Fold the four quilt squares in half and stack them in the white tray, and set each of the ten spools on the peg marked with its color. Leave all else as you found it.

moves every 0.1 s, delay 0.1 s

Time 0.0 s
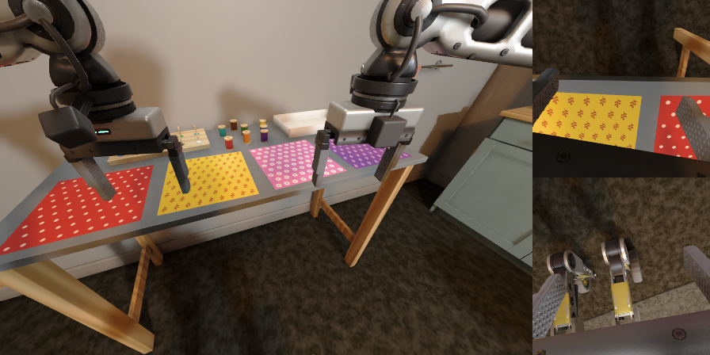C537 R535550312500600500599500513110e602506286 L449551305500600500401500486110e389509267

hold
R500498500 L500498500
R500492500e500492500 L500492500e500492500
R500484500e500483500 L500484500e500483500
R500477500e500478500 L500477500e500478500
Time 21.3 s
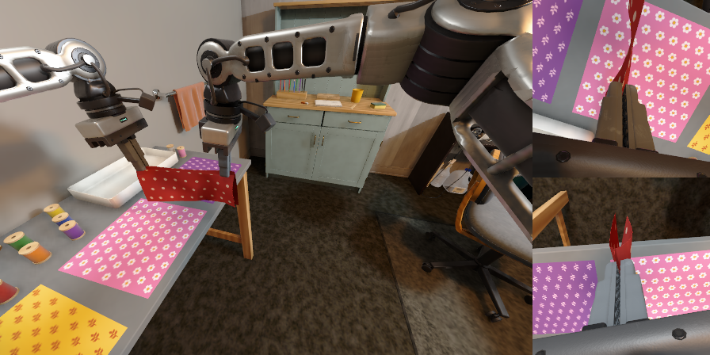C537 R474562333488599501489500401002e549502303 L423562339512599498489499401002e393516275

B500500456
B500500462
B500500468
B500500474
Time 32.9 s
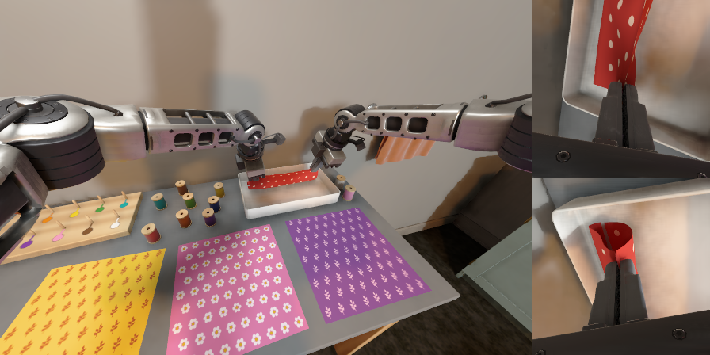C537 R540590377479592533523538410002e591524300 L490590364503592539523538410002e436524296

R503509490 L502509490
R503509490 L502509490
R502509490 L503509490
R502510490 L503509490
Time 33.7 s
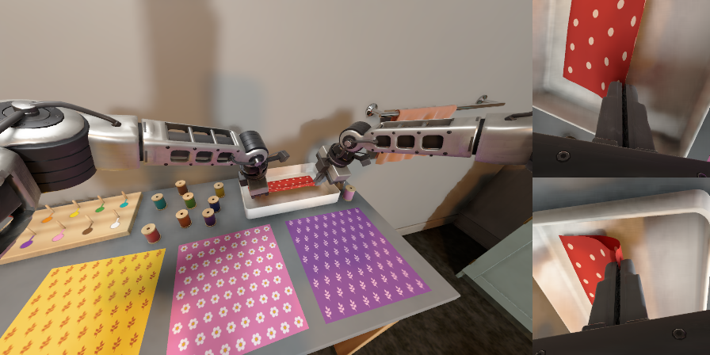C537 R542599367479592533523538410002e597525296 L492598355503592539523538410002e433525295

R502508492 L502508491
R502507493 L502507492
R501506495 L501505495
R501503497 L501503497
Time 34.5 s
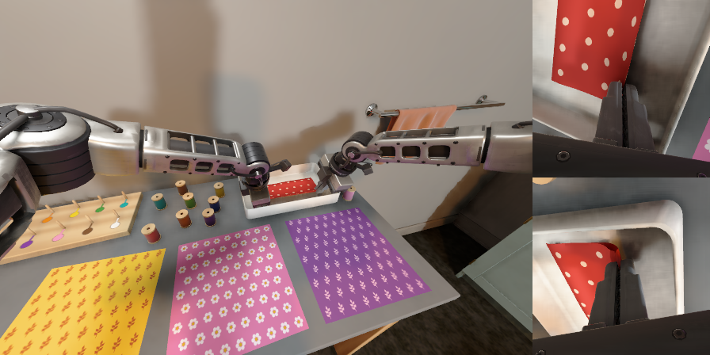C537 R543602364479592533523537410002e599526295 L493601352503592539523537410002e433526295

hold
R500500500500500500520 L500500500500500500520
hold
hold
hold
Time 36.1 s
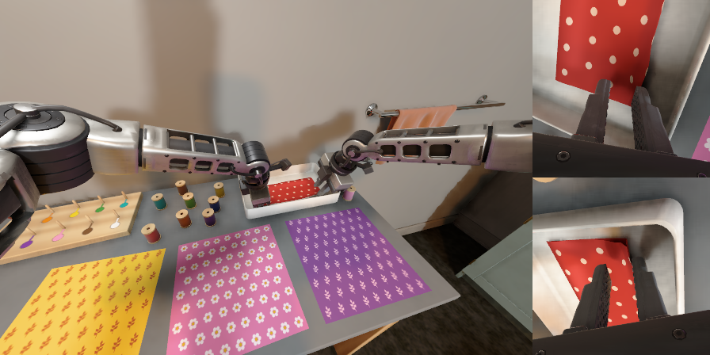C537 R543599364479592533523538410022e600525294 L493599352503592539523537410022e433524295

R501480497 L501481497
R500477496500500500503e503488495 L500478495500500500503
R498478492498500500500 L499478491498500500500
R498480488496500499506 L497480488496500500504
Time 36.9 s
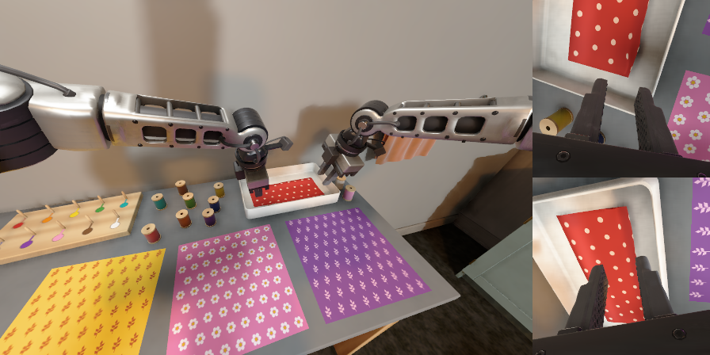C537 R541581356481595526523530408028e602518291 L491581343504595532523530408027e427515292

R498490492 L498490492
R499495495498500500503 L499494495498500500500
R500498498
L500499500
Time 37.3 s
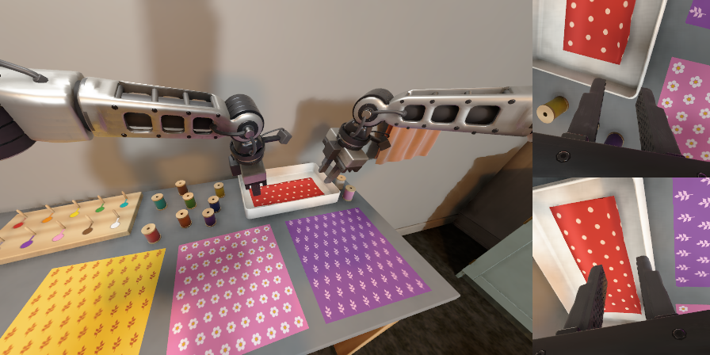C537 R541578353481595524523528407031e602516290 L491578340505596529523527407030e425513291

hold
hold
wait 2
R500502502499500499500 L500502502
R500504504498500499505 L500504505498500499505
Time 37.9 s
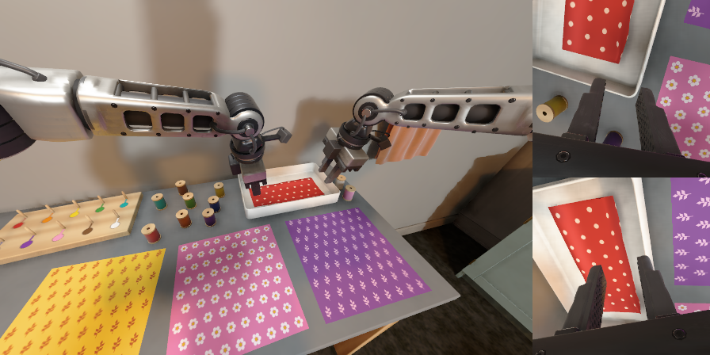C537 R541578353481596523523527407031e602516290 L491578341505596529524527407030e425513291

R501507509496500499500 L500508510496500499500
R502511513495500499505 L501511513495500499509
R501514517493500498500 L502514516494500498500
R501515519493500498506 L502515519493500498506
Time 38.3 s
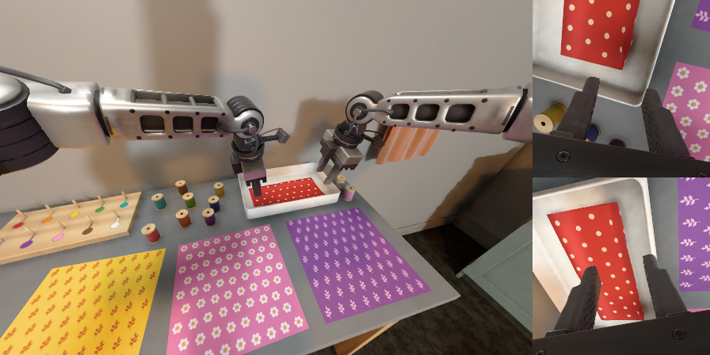C537 R541583359483597515524519405041e596518296 L491583346507597522524520405041e429519294

R502516519493500498500 L502516520492500498500
R503517519492500497503 L502516519492500498503
R501517517492500497500 L501517517493500498500
R499519514493500498500 L500519514494500498500
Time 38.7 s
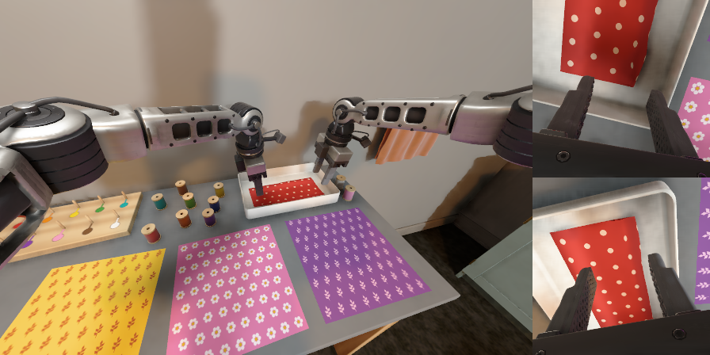C537 R542591368487599502525505403050e585523303 L492591355510599508524506403050e438528296

R500522510495500499500 L500522510495499498500
R500524506497500499500 L499524506496500499500
R500523503498500499500 L499523503498500499500
R500519501 L500520502
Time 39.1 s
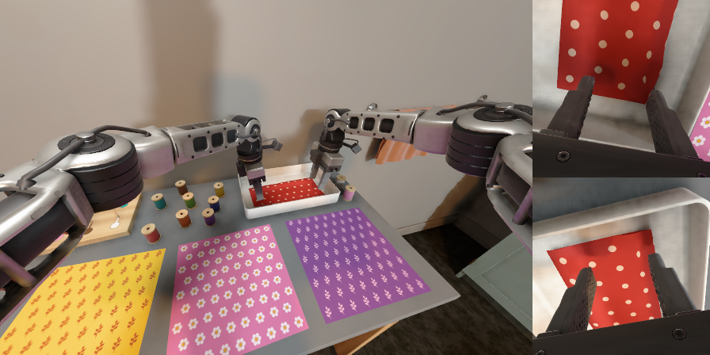C537 R542601370489599497525500403050e577530307 L492601357512599503525500403050e445536297

R499513500 L500514501
R500508500 L500508500
R500504500
L500501500
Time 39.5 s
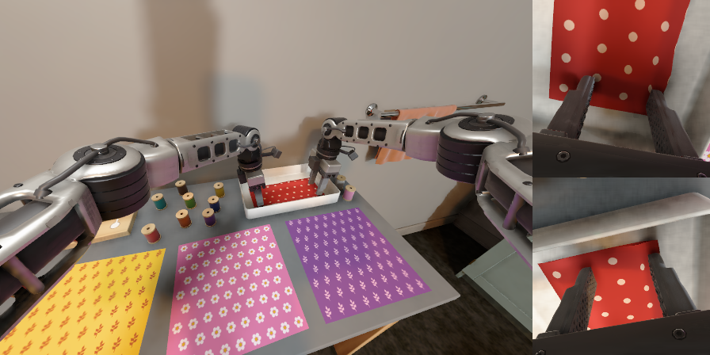C537 R542604370489599497525500403050e577532308 L492605357512599503525500403050e445538297

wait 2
L500501500
R500502500 L500502500
L500503500
R500503500 L500503500
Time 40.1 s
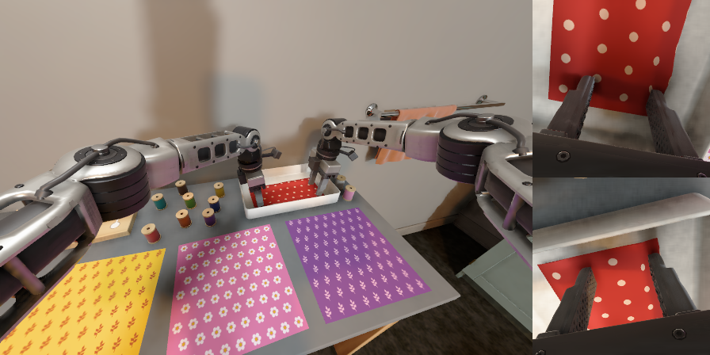C537 R542605370489599497525500403050e577533308 L492605357512599503525500403050e445539296

R500503500 L500503500
R500503501 L501504500
R500503500500500500504 L501504500500500501504
R500503499 L501504499
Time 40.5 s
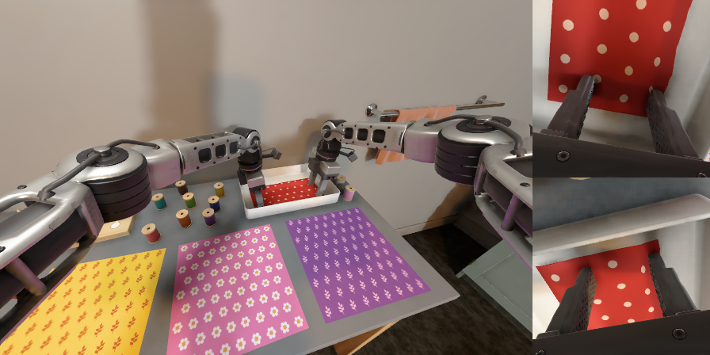C537 R542605370489599497525500403051e577533308 L492606358512599503525500403050e446539297

R500503498500500500506 L501504498500500500509
R501503498 L501503497
R501503498500500500503 L501503497500500500504
R501503497 L500504498
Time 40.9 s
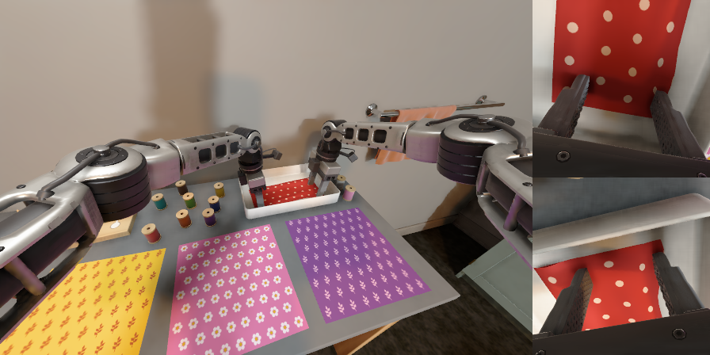C537 R542605370489599498524500403060e578533308 L492605357512599503525500403063e445539297

R501503497499500500504 L500504497500500500505
R501503498 L501504497
R501503498500500500504 L501504497500500500505
R501504497 L501504497
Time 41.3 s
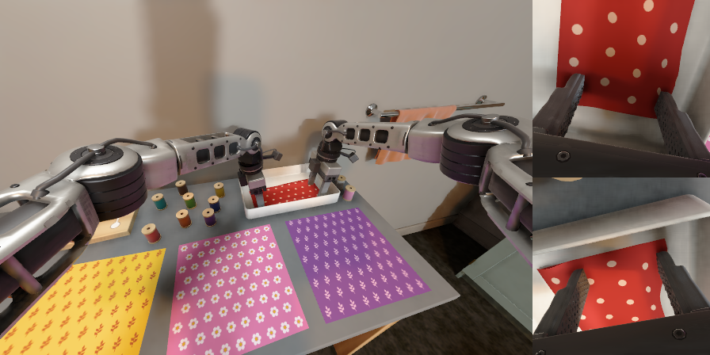C537 R542605369488599497524500403068e579532307 L492605356512599503525500403072e444538297

hold
L500504499
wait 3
R501501499 L500501499
R501497499 L500497499
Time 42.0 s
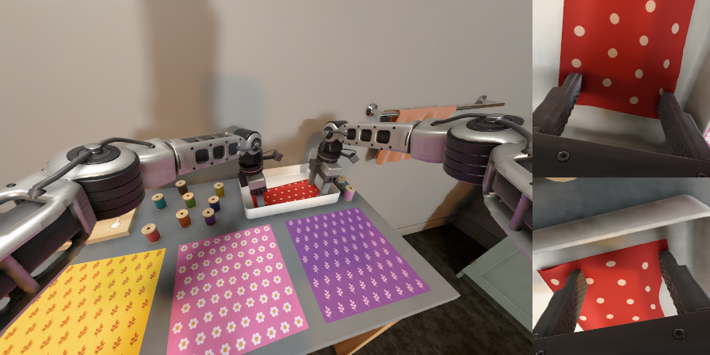C537 R542605368488599497524500403068e579532307 L493605355512599503525500403072e443538297

R501489499501500500500 L500489500501500501500
R501481499 L500481499
R501476498501499501500 L500476498502501500500
R500475497501499501492 L500475497502501500488
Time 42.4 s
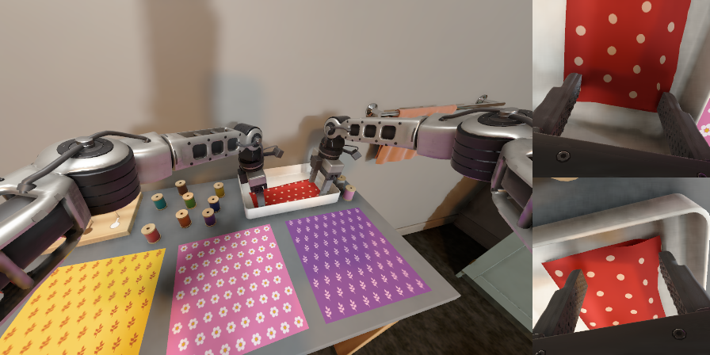C537 R542600367488599498525501403068e582528306 L493600354511599504525501403072e441533297

R498476493502500501500 L497476494502500501500
R495479489502500501500 L495479490502500501500
R492482485502500501500 L492482486502500501500
R490485482502500500500 L490485482502500501500
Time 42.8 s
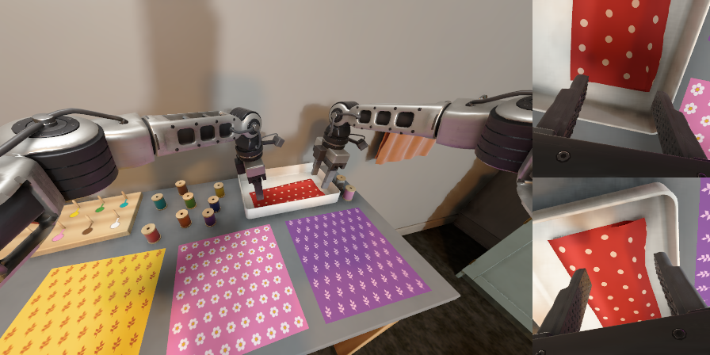C537 R541590364487599501525504403060e587523302 L491590351510599508524505403060e433526296

R489486480502500500500 L488486480502500500500
R489486481502500501500 L488486480502500500500
R490487483502500501500 L490487482502500501500
R491490485502500501500 L492490485
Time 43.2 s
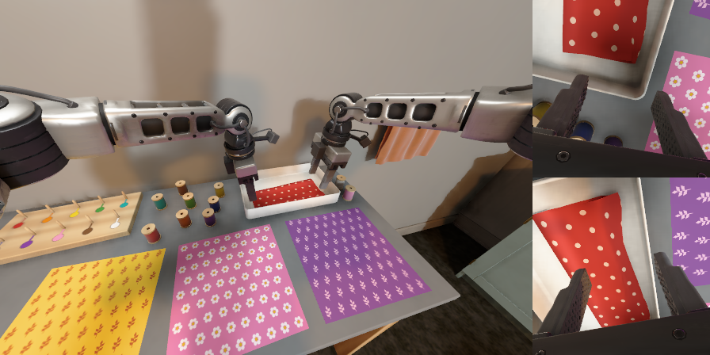C537 R536583355486599505525508403060e592519299 L486583343510599512524509403060e423520292

R494493489 L494493490
R496496494e500493498 L496496494500500500500
R498498497500500500500e499495499 L498498497
hold
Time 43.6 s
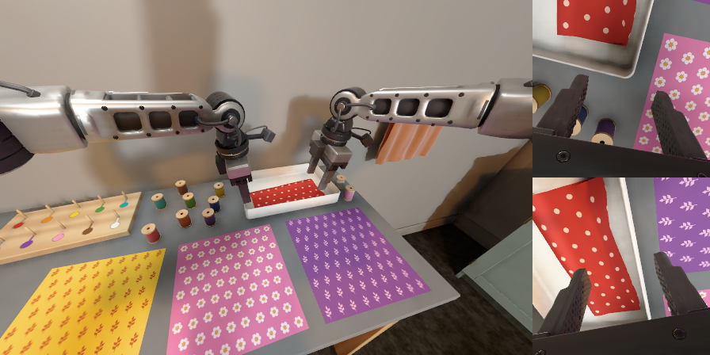C537 R534580351486599507525510404060e593516297 L484580338509599513524510404060e419518291

hold
hold
R497500498 L497500498
R492500494500500500497 L493500494500500500497
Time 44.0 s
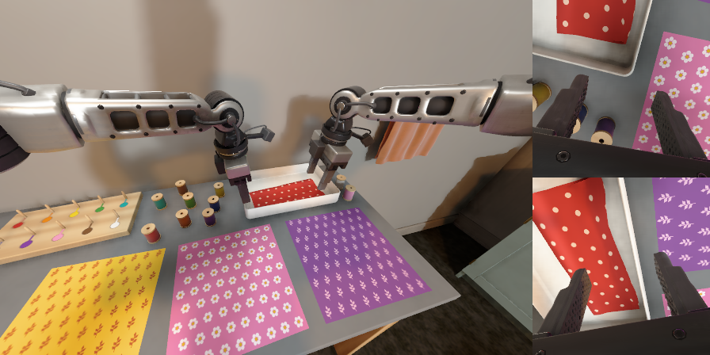C537 R533580350486599507525510404060e593516297 L483580338509599513524510404060e419518291

R485499488 L485500488
R479499482499500500497 L478500483499501500500
R474500477499501499500 L473500479
R470500475499501499500 L470500476499501500496e469495482
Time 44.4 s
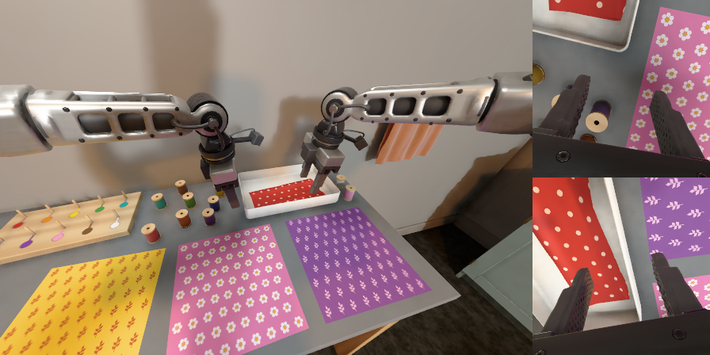C537 R523580342487599506524509403055e590514298 L473580330509599512523510403053e409517286

R469500474499501500500 L469499475
R469499474499501500496 L469499475499500499500
R469499474 L469500475498501499500
R468499474499500500500e480491506 L468500476498501500496
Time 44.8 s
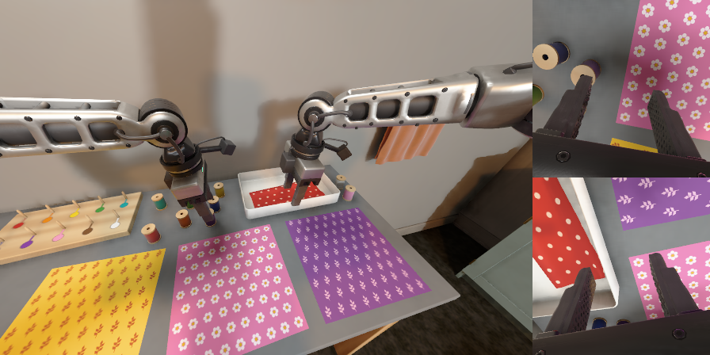C537 R509580330487599505523508403051e583512301 L459580319511599511522508403049e394517276

R469500473498501500500e478491506 L469500475
R470500474498501500496e477492506 L469500475498501500500
R469499474 L469500475
R469500474 L469500476499501500497
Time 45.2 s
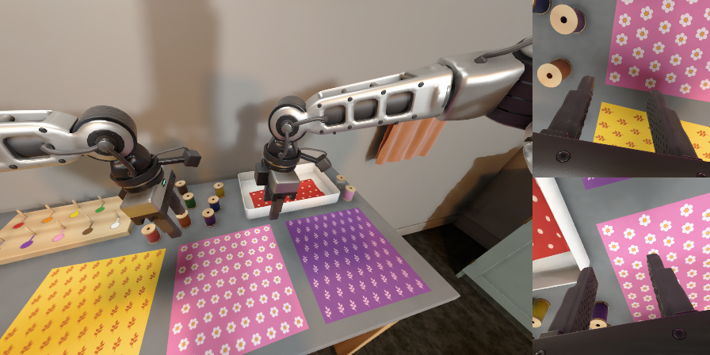C537 R495580319487599503522506403047e573508304 L445580308511599509521507403046e382519263

R468502475499501500500 L468501477499500500500
R467503477 L467504478498500500500
R467506479499500500500 L466507478
R467508480 L466509479
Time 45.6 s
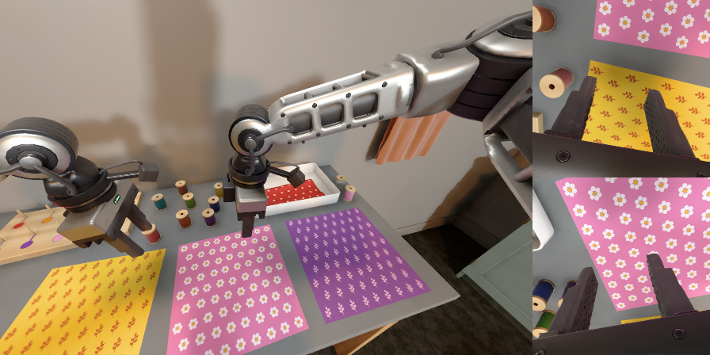C537 R483582310488599502521505402047e559507306 L432582299511599508521505402046e373524246

R466509480499500500500 L466509480499500500500
R466510480499500500500e464502499 L466510481498500500500
R466510480499500500500e464502497 L466510481
R466509480499500500500 L466509480
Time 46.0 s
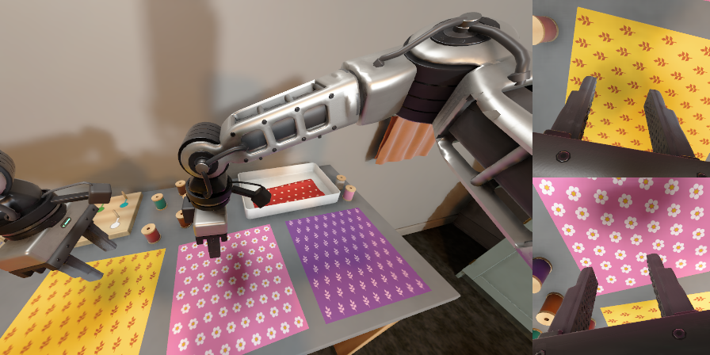C537 R468585301488599501521503402047e543508306 L417586290512599506521503402046e369531229

R466509480 L466509480499500500500
R466509480499500501500 L466510481
R466509481499500501500 L466509481499500500500
R466509480499500500500 L466509480
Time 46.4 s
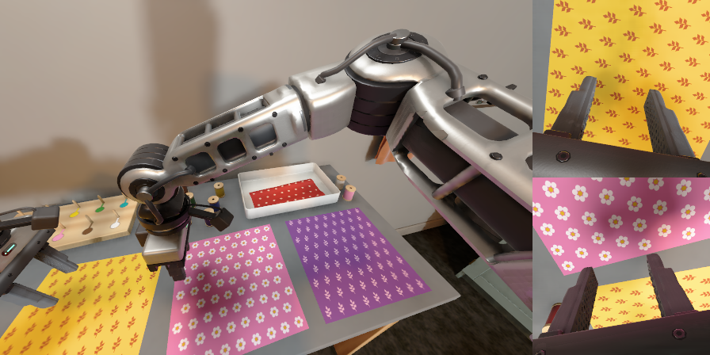C537 R451590291488599499521502402047e527512303 L400590281512599505521502402046e369536212

R466509480499500500500 L465510481499500500500e507513471
R467510481499500500500 L467511481498500500500
R472514484 L472513484
R477517487e480529494 L477516487
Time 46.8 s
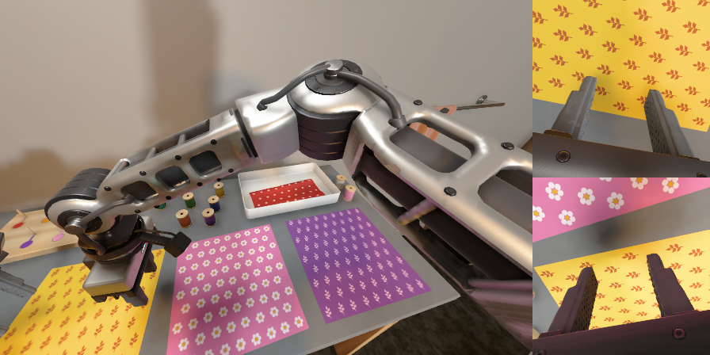C537 R439594284489599498521500402047e513518297 L388595274512599503521501402046e372541200

R486521492e491542502 L485521492
R494525497e498543504 L493525497
R498521499e500531503 L498521499
R499514499e501519500 L500514499
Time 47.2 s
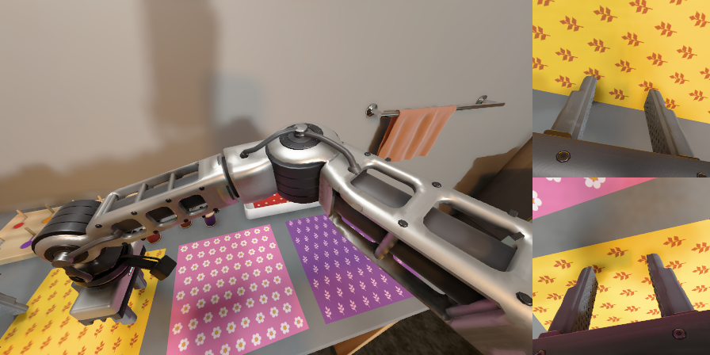C537 R434605282488599498521500402047e510535298 L384605271512599503521500402046e372541198

R500507500e500507500 L501507499
L500502500
hold
hold
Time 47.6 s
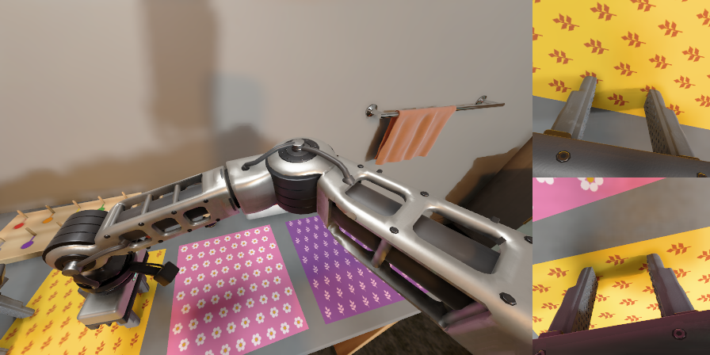C537 R435606282488599498521501402047e510537298 L384607271512599503521501402046e372541198

hold
R500501500 L500501500
L501502500
R500502500 L501503500
R499502500 L501504500
R499502500
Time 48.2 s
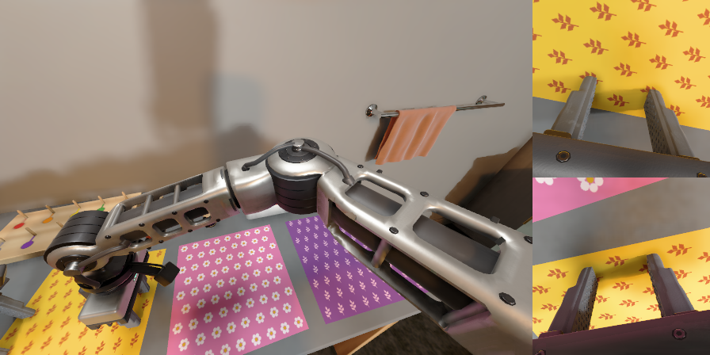C537 R434607282488599498521501402047e510537298 L384607271512599503521501402047e372541199

R500502500499500500493 L501504500500500500494
L501503500
R499502500500500500500 L500503501
hold
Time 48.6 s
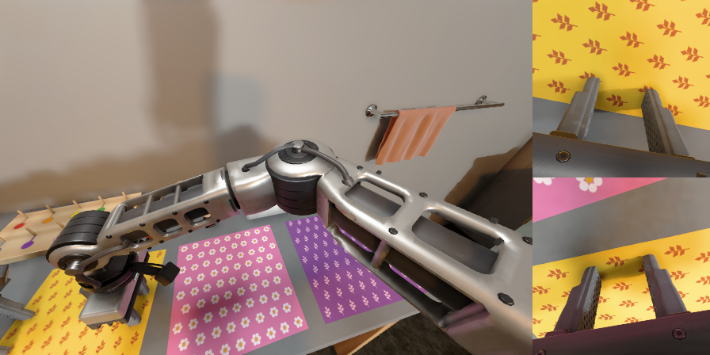C537 R434607282488599498521500402040e510537298 L384607271511599502521500402041e372541199

hold
hold
hold
hold
L500504501
hold
hold
L500503501
hold
hold
L500504501
hold
hold
L500503501
hold
hold
L500504501
hold
hold
hold
hold
L500503501
R500503501
hold
R500502500 L500504501
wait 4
R499503501 L500503501
hold
hold
R500502500 L500504501
hold
hold
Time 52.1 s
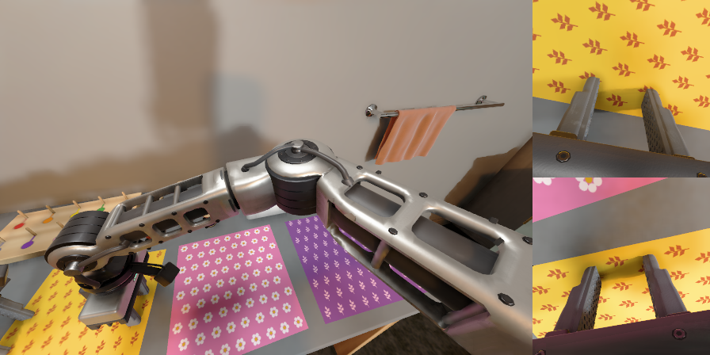C537 R434607282488599497521500402040e510537298 L384607271511599503521500402041e372541199

R499503501
hold
hold
hold
R499504500 L500503501
hold
L500504501
R499503501
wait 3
R499504500500500500494 L500504501500500499493
hold
R500503500
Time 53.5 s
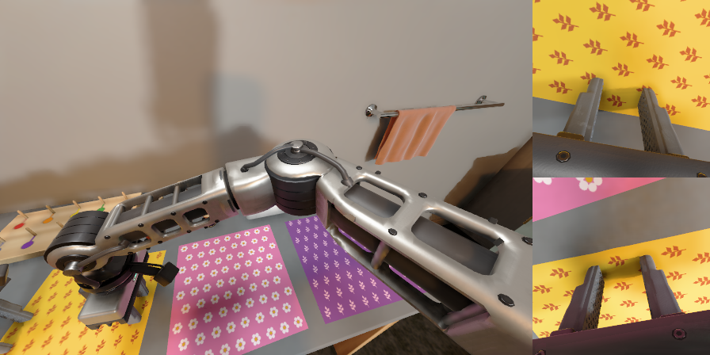C537 R434607282488599498521500402035e509537298 L384607271512599502521500402034e372541199

hold
R499501500 L499501500
hold
hold
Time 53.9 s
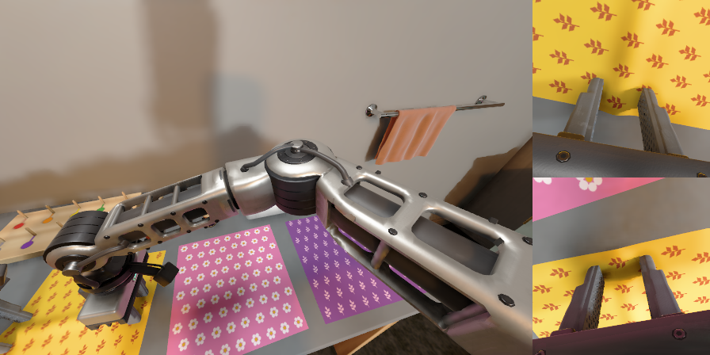C537 R434607282488599498521500402035e509537298 L384607271512599503521500402034e372541199

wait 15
L500502500
R500502500
R500503500 L500503500
R499503500500500500494 L500503500500500500494
hold
hold
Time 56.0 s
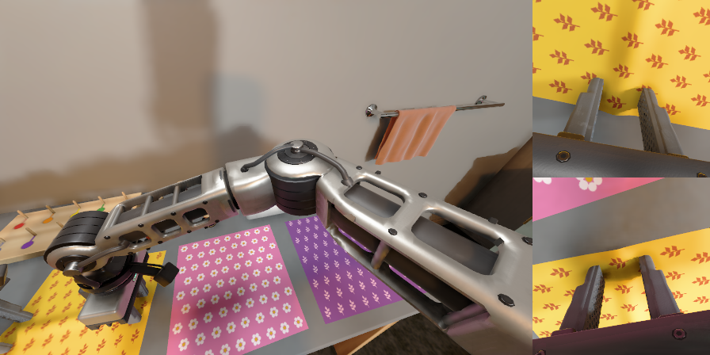C537 R434607282488599498521500402029e509537298 L384607271512599503521500402029e372541199

hold
R500504501500500500493 L500504501500500500494
R500503501
R500503501500500500494 L500503500500500500494
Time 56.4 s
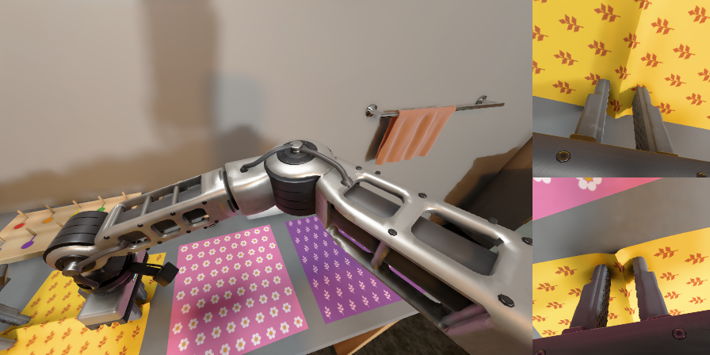C537 R434607282488599498521500402022e509537298 L384607271512599502521500402023e372541199

hold
R500503501500500500494 L500503500500500500493
hold
R500503500500500500496 L500503501500500499497
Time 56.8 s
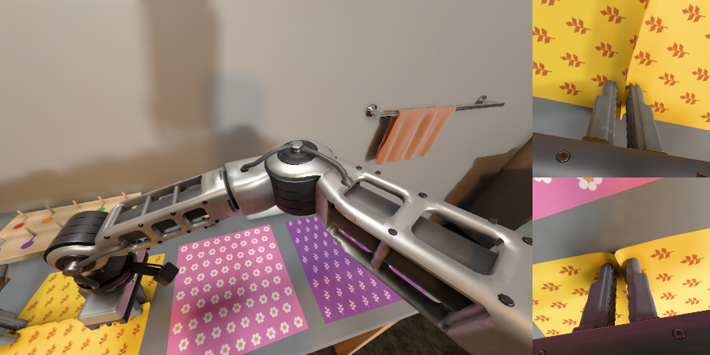C537 R434607282488599498521500402005e509537298 L384607271512599503521500402007e372541199

hold
L500504500500500500497
hold
R500504500500500499495
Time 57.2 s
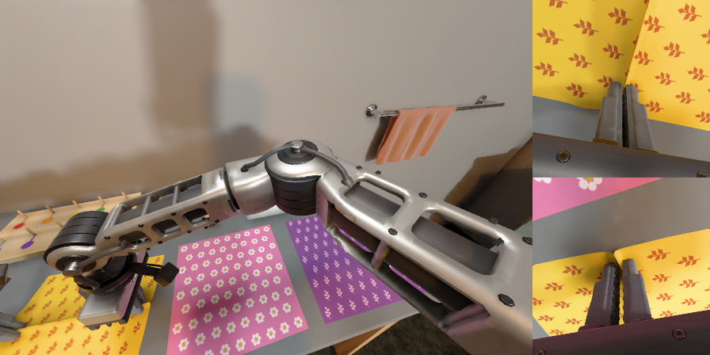C537 R434607282488599498521500402005e509537298 L384607271512599503521500402002e372541199

L500503500
R500503500
L500504500
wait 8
L500503500
hold
L500504500
hold
hold
hold
hold
hold
hold
hold
L500503500
hold
L500504500
hold
hold
hold
hold
hold
hold
hold
L500503500
hold
L500504500
hold
hold
hold
hold
